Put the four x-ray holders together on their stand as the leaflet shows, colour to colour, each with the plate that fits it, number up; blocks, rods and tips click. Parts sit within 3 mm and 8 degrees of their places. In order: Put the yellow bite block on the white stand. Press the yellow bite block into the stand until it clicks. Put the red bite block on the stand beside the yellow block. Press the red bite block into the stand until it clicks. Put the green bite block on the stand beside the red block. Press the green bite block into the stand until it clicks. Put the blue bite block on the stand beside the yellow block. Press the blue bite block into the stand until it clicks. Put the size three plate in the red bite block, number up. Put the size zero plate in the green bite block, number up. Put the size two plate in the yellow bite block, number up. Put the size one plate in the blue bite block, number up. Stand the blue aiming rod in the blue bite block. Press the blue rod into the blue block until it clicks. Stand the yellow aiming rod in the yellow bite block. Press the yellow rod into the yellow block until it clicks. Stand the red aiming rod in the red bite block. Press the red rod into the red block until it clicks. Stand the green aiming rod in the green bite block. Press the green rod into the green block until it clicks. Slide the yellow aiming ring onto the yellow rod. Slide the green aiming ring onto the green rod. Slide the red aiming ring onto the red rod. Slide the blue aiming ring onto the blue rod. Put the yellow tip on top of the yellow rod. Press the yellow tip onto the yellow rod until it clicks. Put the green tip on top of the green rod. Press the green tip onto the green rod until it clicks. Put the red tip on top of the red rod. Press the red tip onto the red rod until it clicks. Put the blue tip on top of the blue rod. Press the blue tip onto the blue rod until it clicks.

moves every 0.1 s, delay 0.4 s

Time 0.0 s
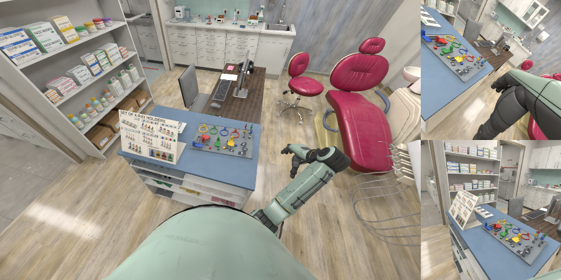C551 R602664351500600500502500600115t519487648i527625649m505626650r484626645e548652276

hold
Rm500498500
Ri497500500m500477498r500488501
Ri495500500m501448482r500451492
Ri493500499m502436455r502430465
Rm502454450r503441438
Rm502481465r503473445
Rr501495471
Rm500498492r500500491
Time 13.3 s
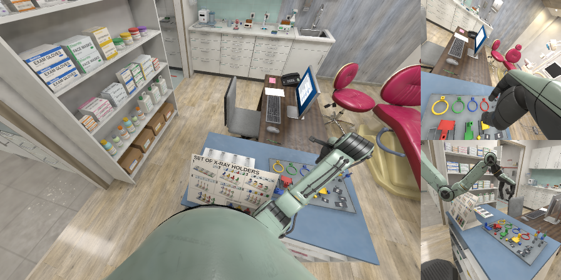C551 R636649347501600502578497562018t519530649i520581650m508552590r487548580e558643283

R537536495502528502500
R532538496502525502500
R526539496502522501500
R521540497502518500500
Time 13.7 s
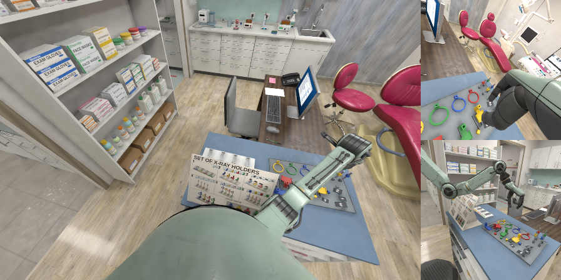C551 R654662345495600505598504520018t519530649i520581650m508552590r486548580e563638286

R515542498502514499500
R510543499502511499500
R505537500501506500500
R502527500
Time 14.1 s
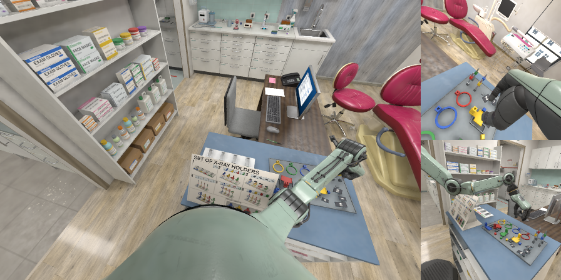C551 R666679344494599510599508487018t519530649i520581650m508552590r486548580e569631289

R499515500500501499500
R499505500
hold
hold
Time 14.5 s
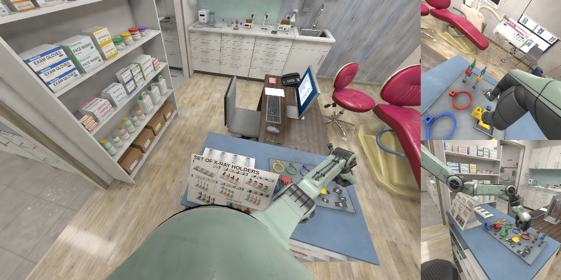C551 R669695344494599512597509477018t519530649i520581650m508552590r486548580e571627291

R500502500
R500507500e499508499
R499512500e499515499
R499512500e499514499
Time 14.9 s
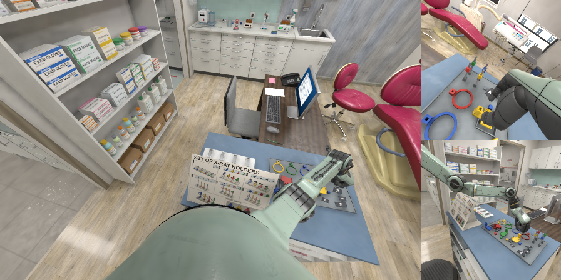C551 R669696344495599512597508476018t519530649i520581650m508552590r486548580e571627291

Re500507500
R500501500
hold
hold
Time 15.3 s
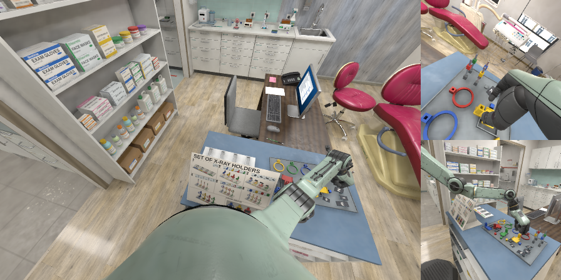C551 R669696344495599512597508476018t519530649i520581650m508552590r486548580e571627291

hold
R501504504500500499500
R501508507
R500511506500501499500
R500513503
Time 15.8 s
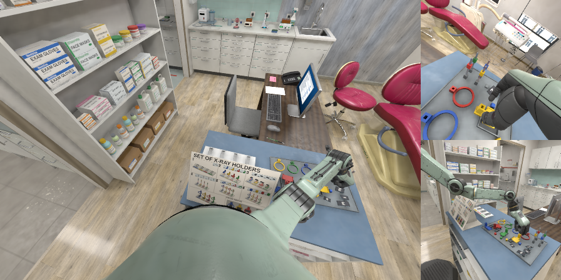C551 R669696344495599512597508476018t519530649i520581650m508552590r486548580e571627291

R499513501
R499510500
R499506500
hold
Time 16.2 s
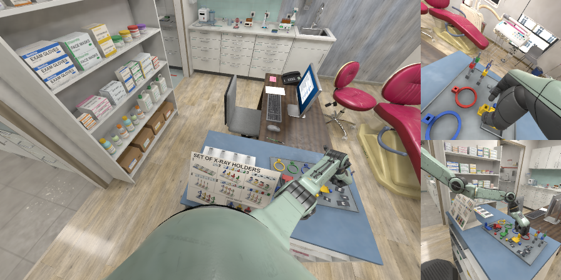C551 R669700346496599512597507476018t519530649i520581650m508552590r486548580e572624293

hold
hold
Rt500503500
Rt500507500i500497501
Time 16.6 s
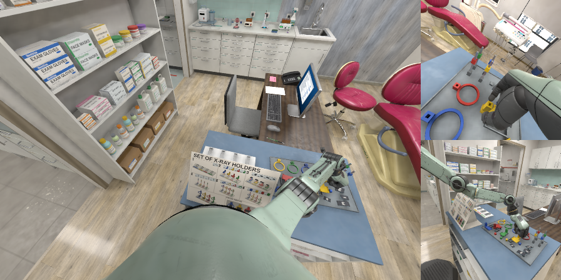C551 R669704346496599512597506476018t519530649i520581650m508552590r486548580e573622294

hold
Rt500505500i500495500
Rt500505500i501493500
Rt500504500i501493500
Rt500505500i501494500
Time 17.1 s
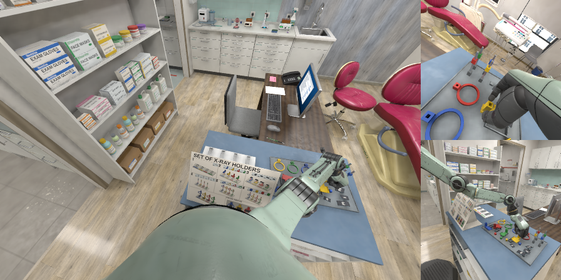C551 R669704346497599512597506476011t519536649i520579651m508552590r486548580e573623294

Rt500505500i501493500
Rt500502499i500496499
Rt501506497i501492497m500500497r500500497
R500500500m500499496r500500496
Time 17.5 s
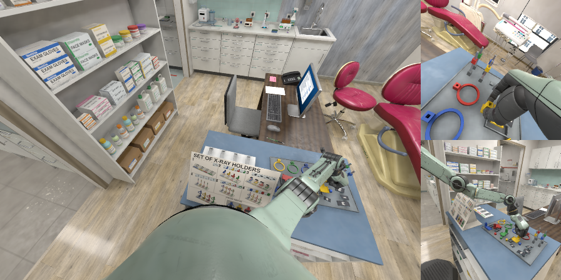C551 R669704346497599512597506476003t520540649i521573651m508552590r486548580e573623294

R500496500t501509498i501492498
R501492500m500500496r500500497
R500491499m500500496r500500497
R500491499
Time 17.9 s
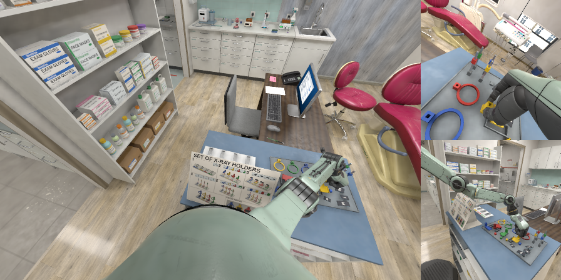C551 R669704346497599512597506476002t519540648i521570650m508552587r487549577e573623294

R500495500m500500496r500501497
hold
Rm500500497r500501497
Rm500501498
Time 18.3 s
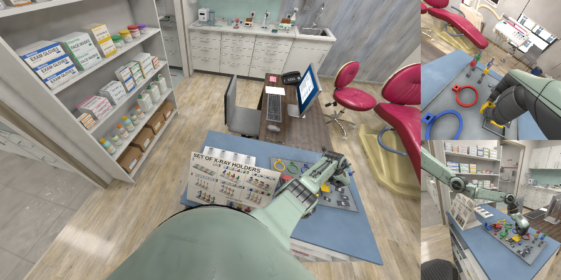C551 R669700346497599512597506476002t519541649i521571651m508552583r487549574e572624293

R500499500m500501498r500501498
R500495500e501493501
R500487500e501485500
R500479500e500480500
R499475499e499480499
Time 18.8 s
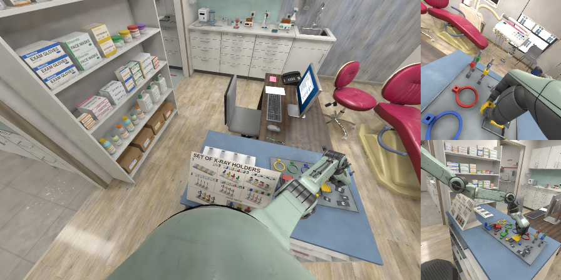C551 R669700346497599512597506476002t519541649i521571651m508553579r486550570e572624293

R499473499e499480499
R500475500e500479500
R500479500e500479501
R500483500e501478501
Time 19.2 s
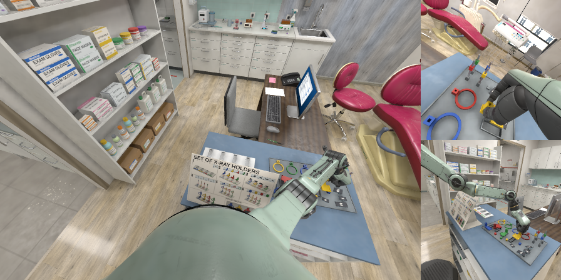C551 R669699346497599512597506476002t519541649i521571651m508553578r486551569e572623293

R500489500e502479501
hold
hold
hold
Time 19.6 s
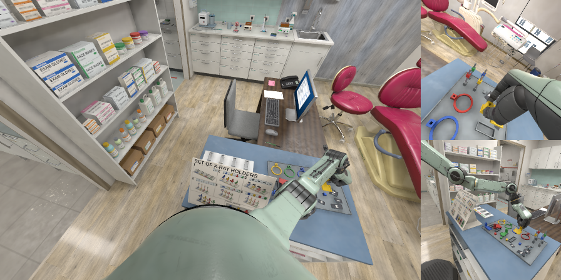C551 R669698346497599512597506476002t519541649i521571651m508553578r486551569e572623293

hold
hold
R491496503
R481493507
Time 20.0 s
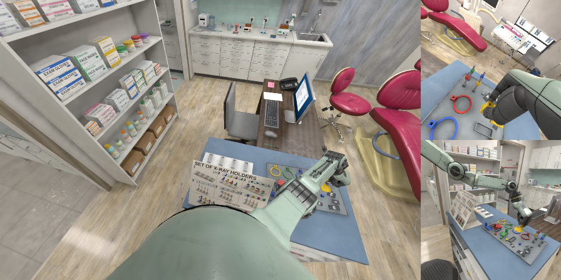C551 R669700346497599512597506476002t519541649i521571651m508553578r486551569e572624293

R469493511
R459494516499501499500
R450497519
R444499521
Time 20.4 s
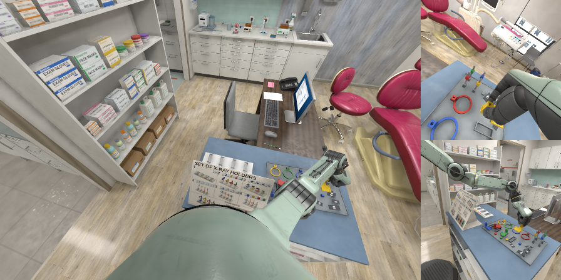C551 R666699347497599512597506476002t519541649i521571651m508553578r486551569e568629293

R441500522500501500500
R440500523500501500500
R440501523499501500500
R440502523499501500500
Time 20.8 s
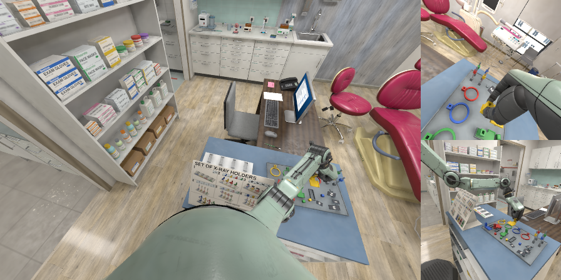C551 R648697354498599512597505475002t519541649i521571651m508553578r486551569e553641292

R440503523
R440503523499500500500
R440504523499501499500
R440504523
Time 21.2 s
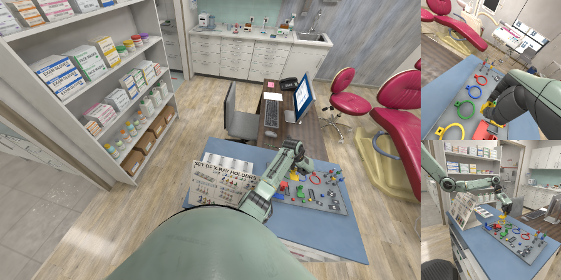C551 R622697363500599511596503473002t519541649i521571651m508553578r486551569e539649292

R440505523
R441505523500500500500
R441506523500501500500
R441507522499501500500
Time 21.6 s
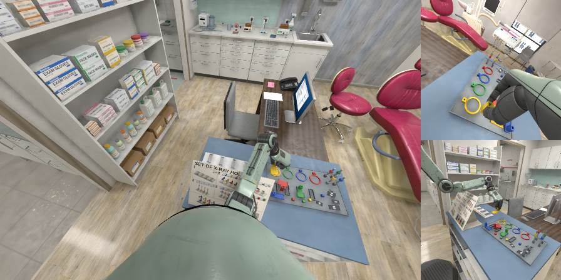C551 R596698373502599511596501472002t519541649i521571651m508553578r486551569e526652294

R441507522
R441509522500501500500
R442510523500501500500
R442512522
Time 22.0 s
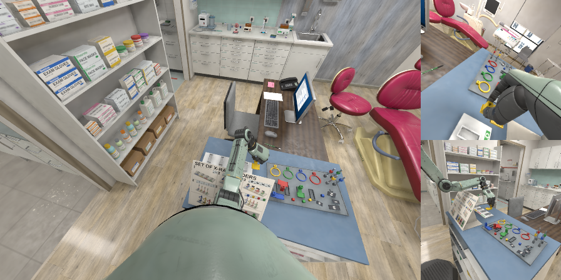C551 R570701382503599511596500471002t519541649i521571651m508553578r486551569e516651298

R445514521500500500500
R450518519
R464519513500500500500
R480518507
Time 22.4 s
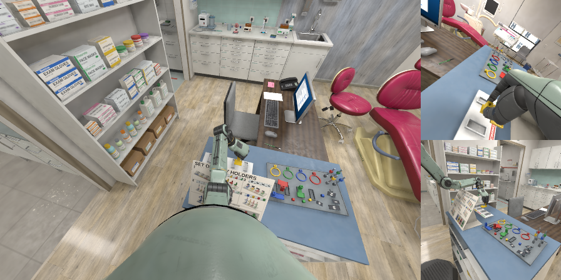C551 R544705391504599510595499469002t519541649i521571651m508553578r486551569e506646306

R493512503500500501500
R499505500
hold
hold
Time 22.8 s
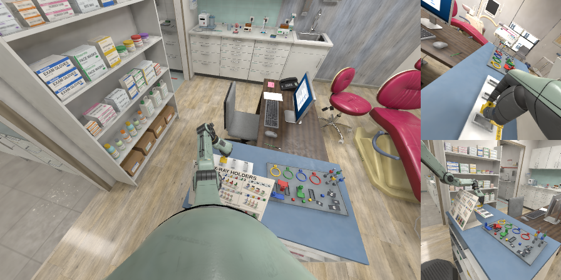C551 R525713398506599510595497469002t519541649i521571651m508553578r486551569e498639315

R500502502498501500500
R500505502497502499500
R500506501
R500506500499501500500
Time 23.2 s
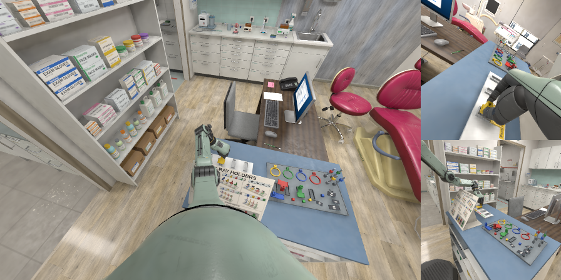C551 R524715398505599510595498469002t519541649i521571651m508553578r486551569e498638315

R500505500
R500504499
R500505500
R500504500
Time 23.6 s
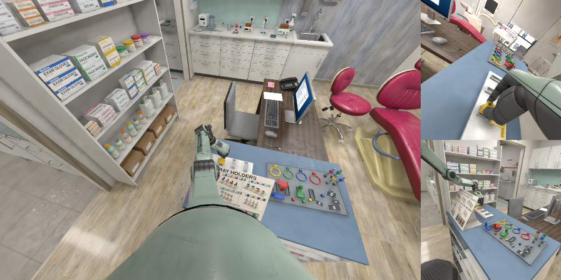C551 R524718398506600507594496467002t519541649i521571651m508553578r486551569e497632321

hold
hold
hold
Rt501506499i501494498
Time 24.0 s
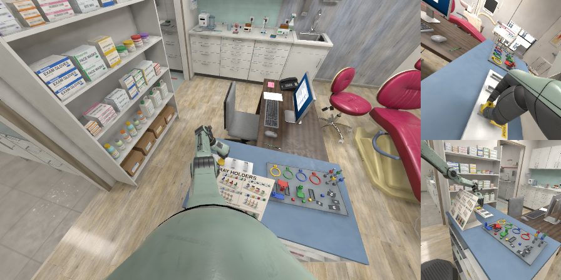C551 R524720399506600506594497466002t519541649i521571651m508553578r486551569e497630323

Rt500502500i500498500
Rt500499500i500501500
hold
R500501500i500501500
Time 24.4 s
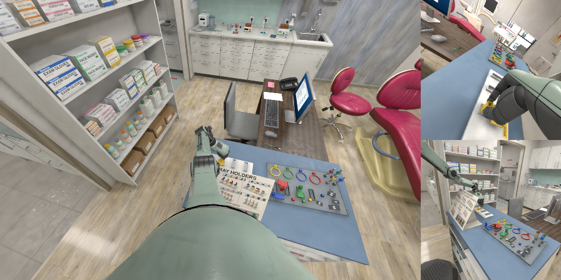C551 R524720399506600506594497467002t519541649i521571651m508553578r486551569e497630323

Rt500499500i500501500
Rt500497500i499503500
Rt500494500i499508499m500500502r500499503
Rt500494499i499507499m500498505r500499506
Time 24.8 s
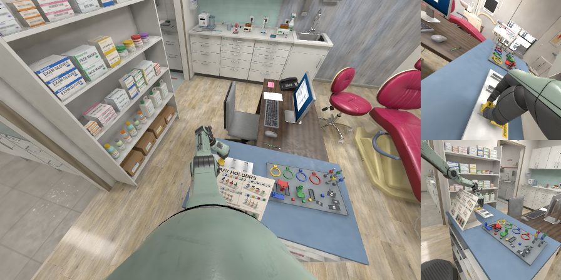C551 R524720399506600506594497467005t519539649i521572651m508553578r486551569e497630323

Rt500497499i499504499m500497506r500499507
Rt500499500m500498505r500499506
Ri500499500m500500503r500499504
R500500499m500500503r500499503
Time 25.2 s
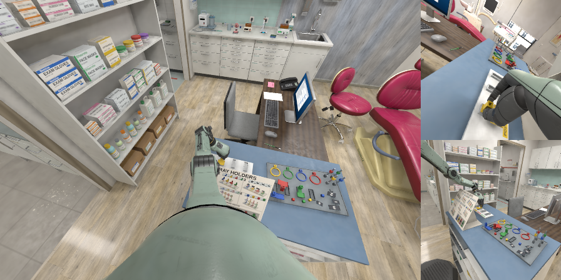C551 R524720399506600506594497467011t519535649i520577651m508553579r487550571e497630323

R500500494498500501500m500500503
R501500488495500503500m500501502r500500501
R504500484492500505500m500501502
R508502483490500506500
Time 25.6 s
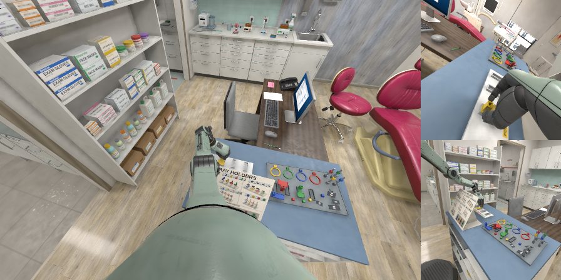C551 R524720399506600506594497467013t519533649i520580650m508551585r487548578e497630323

R510504486492500505500m500501502
R509505490495500504500
R505507494497500502500
R500507498
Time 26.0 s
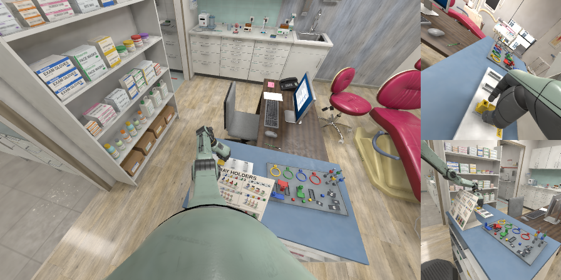C551 R525720393501600497594498467013t519533649i520579650m508551588r487548580e500633320

R499507499
R499510499
R499512498t502498500
R500513497
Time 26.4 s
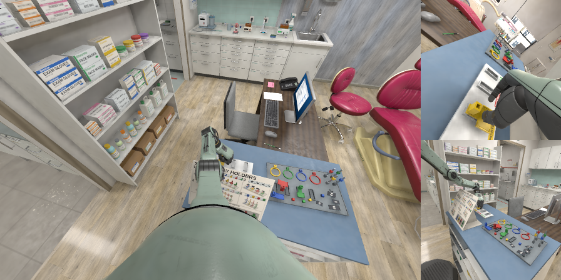C551 R528723389496599490594501467013t519533649i520579650m508552589r487548580e502632321

Rt504496501
R500512495t505496502
Rt506495503
R500512495t507495503
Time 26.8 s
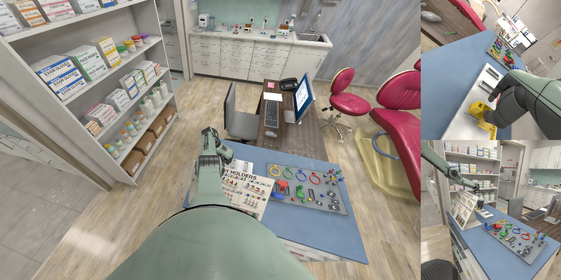C551 R527724391495600491594502467010t516536647i520579650m508552589r487548580e502629325

Rt508494503
Rt508493503
R500512495t509491502i500502500
R500505495t510488502i500503500
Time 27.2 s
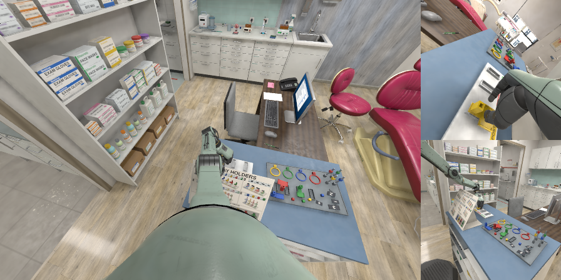C551 R527723391495599492594502467010t516537648i520579650m508552589r487548580e502629325

R500497496t511487502
R501489498499499498500t509488502
R503482497499496498500t501496500
R505479496500495499500t494504499
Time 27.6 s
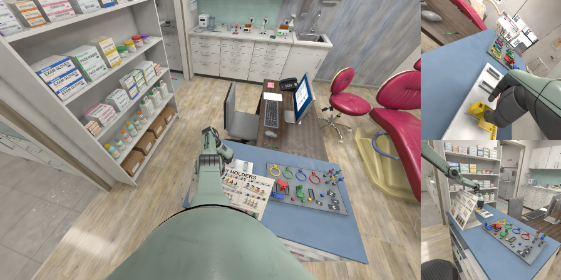C551 R527723390494599491594502467013t518535648i520580650m508552590r487548580e502631323

R505479495501495500500t493506499
R507480496500494500500t495505499
R511483495500489501500
R516485493500485501500
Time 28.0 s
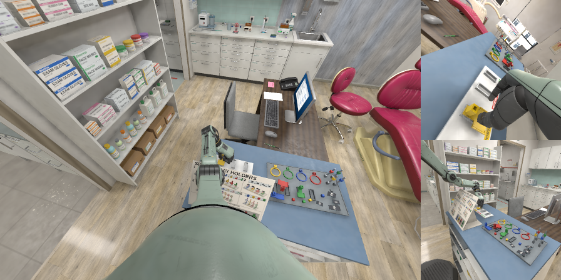C551 R529716388496599490596501472023t524525650i520582650m508552590r487548580e503639314

R518485490501482501500
R521485489501480502500
R525487486501476502500
R529489485501472502500
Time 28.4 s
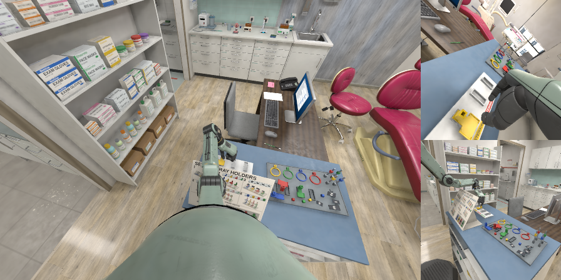C551 R533709386496599490599502487018t520530649i520582650m508552590r487548580e505647305

R531491485500470502500
R531492485500470502500
R530494485500470502500
R529496485500471503500
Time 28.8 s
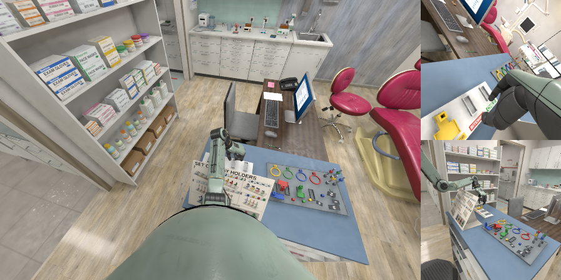C551 R544702381497599490597506523018t520530649i520582650m508552590r487548580e509656290

R529497485500472503500
R528498486499472502500
R527499486499472502500
R528500486499472502500
